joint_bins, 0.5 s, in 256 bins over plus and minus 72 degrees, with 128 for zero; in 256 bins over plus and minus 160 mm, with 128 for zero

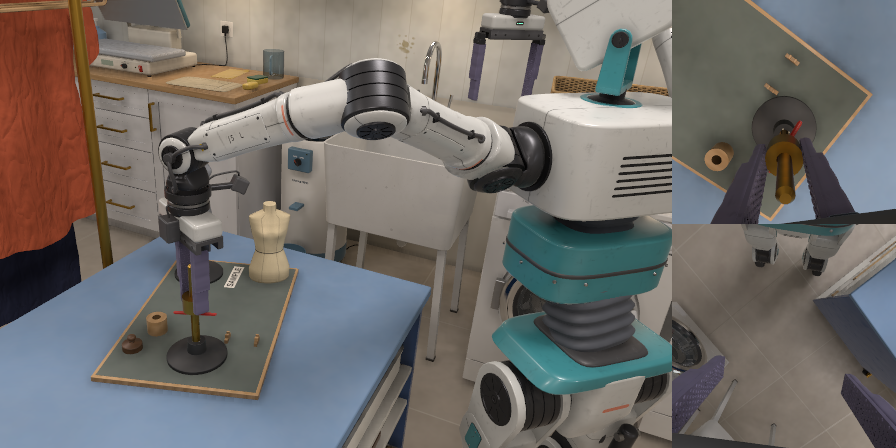R joints 138 7 -99 77 137 -99 70, 372 15 397, 0 0 -100, 0 100 0, 128. L joints 40 126 -78 82 124 -66 61, 118 724 125, 0 0 -100, -94 -34 0, 36. Torso joints 402. Base. Camera -725 795 662, 85 -32 -42, -32 -94 6

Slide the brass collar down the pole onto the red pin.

128 128 128 128 128 128 128 255 128 127 127 128 128 129 128 52 128 128 128 128
